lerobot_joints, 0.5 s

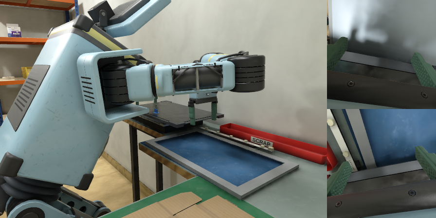R joints 127 44 -92 113 -87 93 -17, 471 -198 83, -1 -6 -100, -100 7 0, 110. L joints 126 52 -92 107 91 -93 -39, 507 271 83, 0 5 -100, 100 -7 0, 110. Torso joints 339. Base. Camera -221 -806 332, 61 77 -22, 78 -62 -2
{"right_j1.pos": 126.8, "right_j2.pos": 44.2, "right_j3.pos": -92.2, "right_j4.pos": 113.3, "right_j5.pos": -87.0, "right_j6.pos": 93.0, "right_j7.pos": -16.7, "right_grip.pos": 100, "left_j1.pos": 126.3, "left_j2.pos": 51.7, "left_j3.pos": -92.0, "left_j4.pos": 106.6, "left_j5.pos": 91.3, "left_j6.pos": -93.0, "left_j7.pos": -39.3, "left_grip.pos": 100, "t1.pos": 339.1, "forward.pos": 0.0, "left.pos": 0.0, "turn_left.pos": 0.0}

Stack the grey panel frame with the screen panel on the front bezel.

{"right_j1.pos": 125.5, "right_j2.pos": 66.1, "right_j3.pos": -90.2, "right_j4.pos": 122.9, "right_j5.pos": -86.8, "right_j6.pos": 92.3, "right_j7.pos": -29.4, "right_grip.pos": 100, "left_j1.pos": 125.5, "left_j2.pos": 36.0, "left_j3.pos": -90.4, "left_j4.pos": 112.0, "left_j5.pos": 93.6, "left_j6.pos": -90.4, "left_j7.pos": -17.9, "left_grip.pos": 100, "t1.pos": 342.1, "forward.pos": 0.1, "left.pos": -0.1, "turn_left.pos": 0.0}
